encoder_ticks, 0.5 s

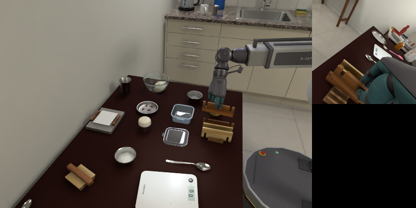R joints -19 86 60 35 -81 -82, 526 279 139, 0 -3 -100, -13 99 -3, 4, tips 16 39 122, 23 59 122, 6 57 123, -8 29 64, -17 31 56. Torso joints 625. Base. Camera 447 1188 768, 33 -74 -58, -91 -40 0
1829,3031,60,2446,1128,1112,4,16,39,122,23,59,122,6,57,123,-8,29,64,-17,31,56,625,0,0,2048

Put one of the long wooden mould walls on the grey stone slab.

1828,3031,61,2446,1128,1113,0,16,49,118,23,56,121,5,51,120,-8,29,62,-16,31,58,625,58,91,2049
